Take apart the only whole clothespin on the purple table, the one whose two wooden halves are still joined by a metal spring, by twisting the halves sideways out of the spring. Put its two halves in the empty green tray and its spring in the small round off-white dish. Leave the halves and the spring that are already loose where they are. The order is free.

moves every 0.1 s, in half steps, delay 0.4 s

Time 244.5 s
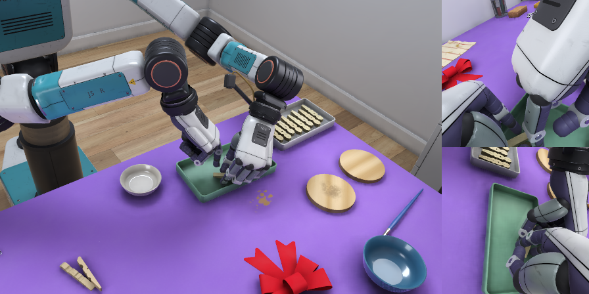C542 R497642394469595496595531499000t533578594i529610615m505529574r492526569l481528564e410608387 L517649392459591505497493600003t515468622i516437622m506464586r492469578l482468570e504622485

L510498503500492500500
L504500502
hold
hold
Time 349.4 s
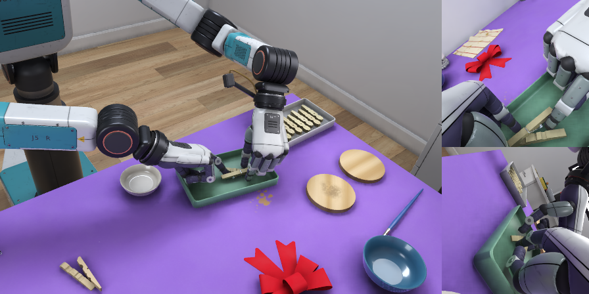C542 R506653385537590477584479551000t533578594i529611615m505529574r492526569l481528564e390602371 L529649398477597502481494598007t515471621i515434623m506464587r491469577l481468569e507621494

hold
hold
Ri500500499 L504502502500496500500i500498500
L508502505500492500500
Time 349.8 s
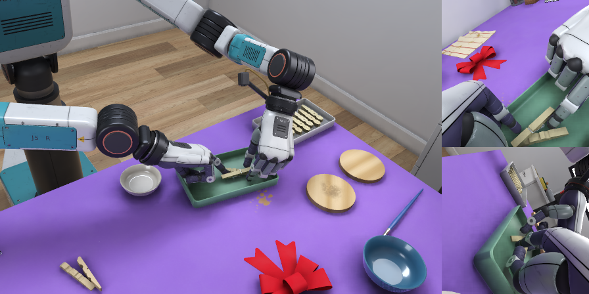C542 R506653385537590477584479551000t533578594i529610616m505529574r492526569l481528564e390602371 L530649397468595504488492599006t515471621i515436623m506464587r491469578l482468570e507619490

hold
hold
Ri500500501 Li499499500
hold
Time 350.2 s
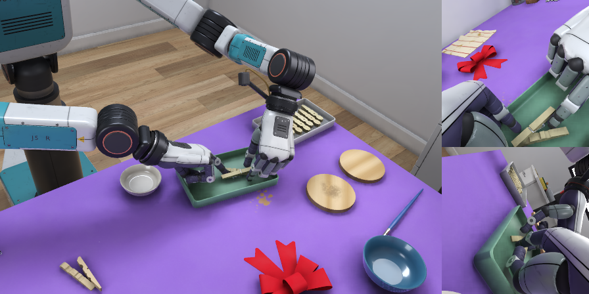C542 R506653385537590477584479551000t533578594i529610615m505529574r492526569l481528564e390602371 L530649398468595504487491599007t515471621i516435623m506464587r491469579l482468570e507619490

R500498502i500499501
hold
hold
Lt499498501i500503500
L500504502t500496500i501505499
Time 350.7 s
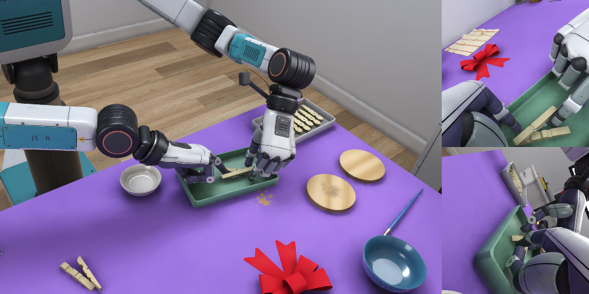C542 R506653385537590477584479551000t533578594i529611615m505529574r492526569l481528564e390602371 L531649398468595503485492599007t515471621i515434623m506464587r491469579l482468570e507619490

Lt500496500
L500504502t500495500
Lt500496500i500498500
Lt500496500i499497501
Lt500496500i499496501
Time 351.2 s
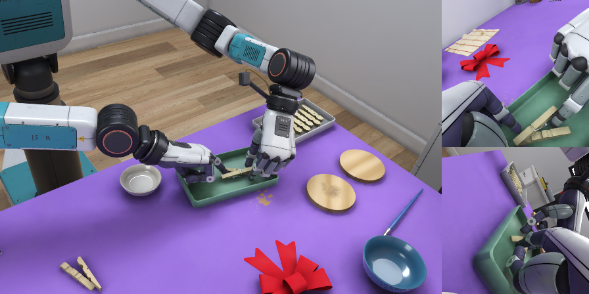C542 R506653385537590477584479551000t533578594i529610616m505529574r492526569l481528564e389602371 L531649398468595503485492599003t515469622i516437622m506464587r491469579l482468570e507619490

Lt500496500i499497501
Lt500498500i500499500
Lt500500499i500499500
Lt500491496i501509498m500500498r500500498l501500499
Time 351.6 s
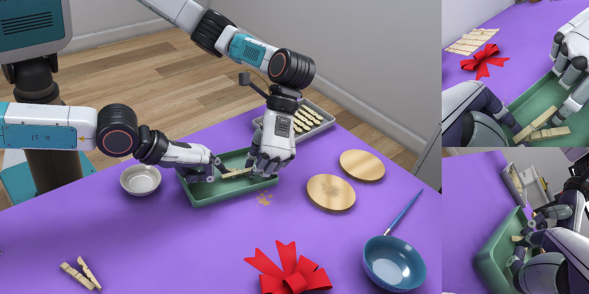C542 R506653385537590477584479551000t533578594i529610616m505529574r492526569l481528564e389602371 L531649398468595503485491599000t515464622i516438622m506464587r491469579l482468570e507619491

Lt502482492i503518495m500502496r500501496l501501496
Ri501500499 Lt503475488i504526491m500502496l502501496
Li504524491m500502496r500501496l502501496
Li503524491m500502496r500501496l502500496
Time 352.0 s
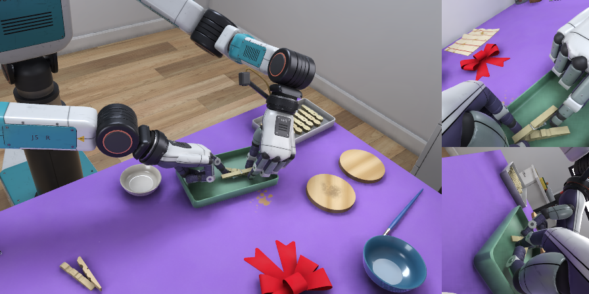C542 R506653385537590477584479551000t533578594i529610616m505529574r492526569l481528564e389602371 L531649398468595503485491599000t515463622i516437622m506464587r491469579l482468570e507619491

Ri500501500 Lt502477488m501502496r500501496l501501496
Ri499502500 Lm501502496r500501496l501501496
Lt503476488m501501496r500501496l500501496
Ri499499501
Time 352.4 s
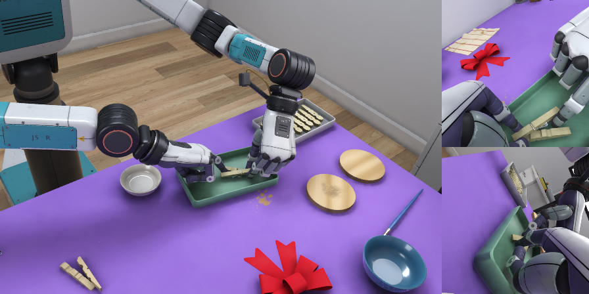C542 R506653385537590477584479551000t533578594i530610615m505529574r492526569l481528564e389602371 L531649398468595503485491598000t516460621i518441622m506465583r491470575l483469565e507619491

Lt504473485i504528488m500501496r500501496
Ri499499501 Lt505470483i505531486m500501496r500501496l500499498
Lt505469482i505531485m500501496r500500496
Ri498499500 Lm500501496r500500496
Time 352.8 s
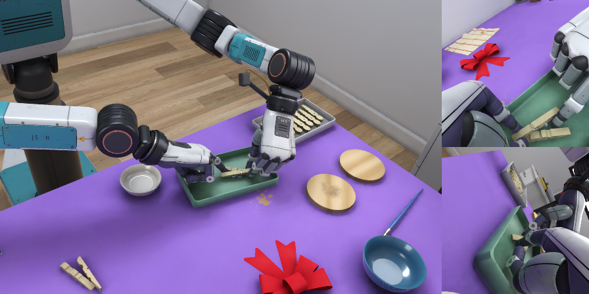C542 R506653385537590477584479551000t533578594i530611615m505529574r492526569l481528564e389602371 L531649398468595504485491598000t516460621i517441622m507466581r492471570l484470560e507619491

Ri498497501 Lm500501496
Ri498498500 Lm500501496r500500497
Ri499500499 Lm500501496
hold
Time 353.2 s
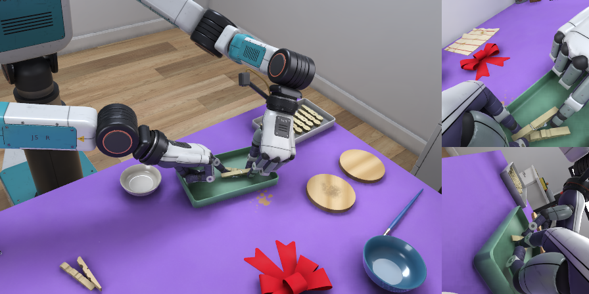C542 R506653385537590477584479551000t533578594i529610616m505529574r492526569l481528564e389602371 L531649398468595504485491599000t516460621i516442622m507467577r492472567l483469557e507619491

Lm500500497
R502498500i500499500
R504498500
hold
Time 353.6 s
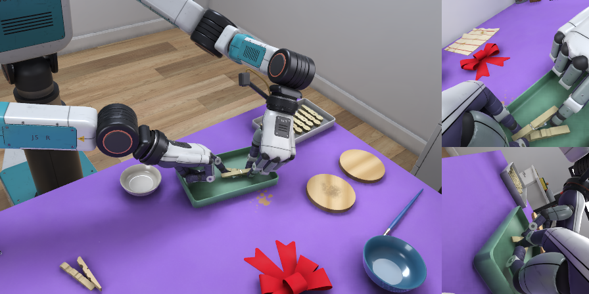C542 R506653385537590477584479551000t533578594i528610615m505529574r492526569l481528564e389602371 L531649398468595504485491598000t516460621i517442622m507468572r492472565l483469557e507619491

R502500500i500501500
R502500500
hold
Ri499500501
hold
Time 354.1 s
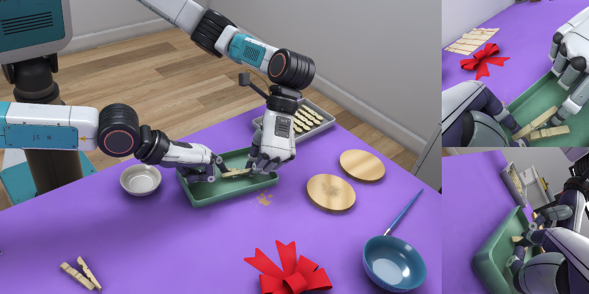C542 R506653385537590477584479551000t533578594i529609615m505529574r492526569l481528564e390602372 L531649398468595504485491598000t516460621i517442622m507468570r492472565l483469557e507619491

hold
R502500500i500503499
R504500500
R504500500
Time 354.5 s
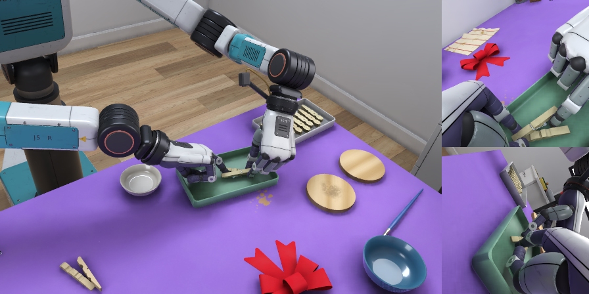C542 R507653385537590477583479551000t533578594i529609616m505529574r492526569l481528564e390602372 L531649398468595504485491598000t516460621i517442622m507468570r492472565l483469557e507619491

R504500500i500503499
R504500500
R504500500i499504498
R504500500
hold
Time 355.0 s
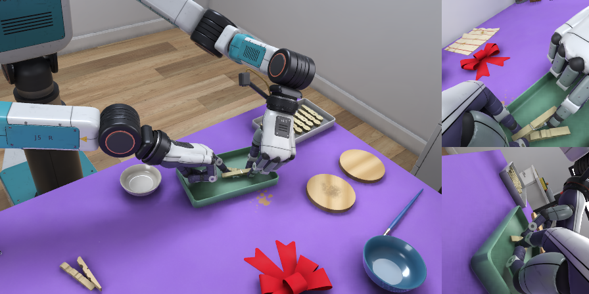C542 R507653386537590477583479551000t533578594i529610616m505529574r492526569l481528564e391602372 L531649398468595504485491598000t516460621i517442622m507468570r492472565l483469557e507619491

hold
Ri499503498 L498502500
R504498500
R506498501
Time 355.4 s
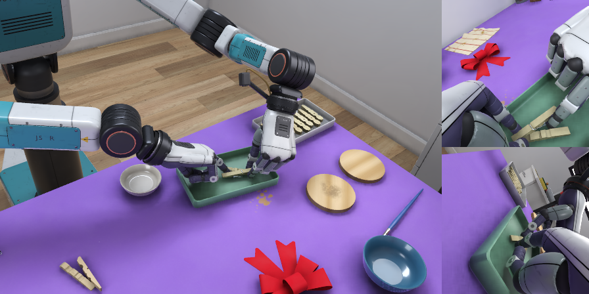C542 R508653386537590477583479551000t533578594i529610616m505529574r492526569l481528564e391602372 L531649398468595504485491598000t516460621i516442622m507468570r492472565l483469557e507619491

Ri498502499
R504500500
R504500500i498502499
hold
Ri498502500
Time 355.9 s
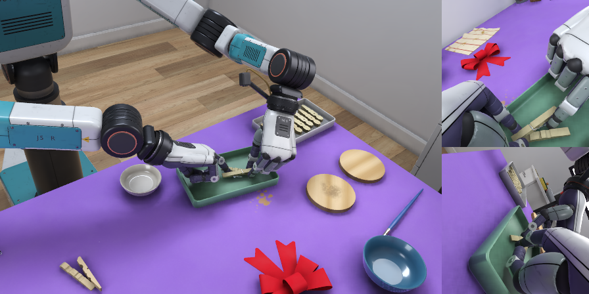C542 R508653386537590477583479551000t533578594i529609615m505529574r492526569l481528564e391602372 L531649398468595504485491598000t516460621i516442622m507468570r492472565l483469557e507619491

hold
hold
R504500498i498505498
R506500499i499506498
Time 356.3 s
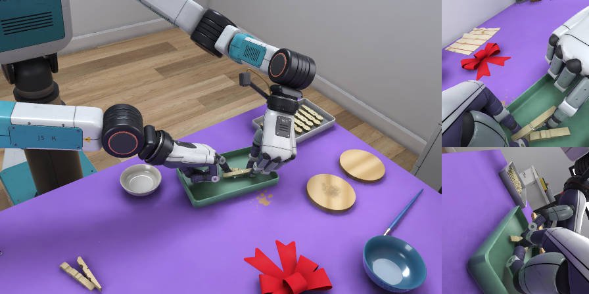C542 R508653386537590477583479551000t533578594i529608616m505529574r492526569l481528564e392602372 L531649398468595504485491598000t516460621i516441622m507468570r492472565l483469557e507619491

R506498499
R506498501
R508498501i498506497
hold
R506498501i498507496
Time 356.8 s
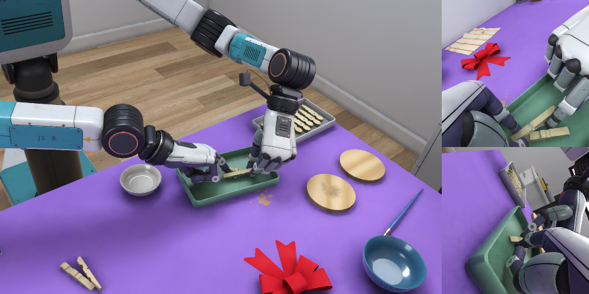C542 R509653386537590477583478551000t533578594i529608617m505529574r492526569l481528564e392602373 L531649398468595503485491598000t516460621i516441622m507468570r492472565l483469557e507619491

Ri498500499
Ri499503497
Ri499502498
R498498500
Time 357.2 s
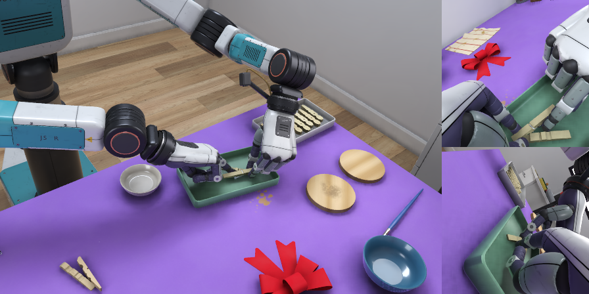C542 R509653386537590477583479551000t533578594i529611616m505529574r492526569l481528564e393602373 L531649398468595503485491598000t516460621i516441622m507468570r492472565l483469557e507619490

R492490501i500503498
R482478502e483482486
R470454501e472468479
R460434498i501498502
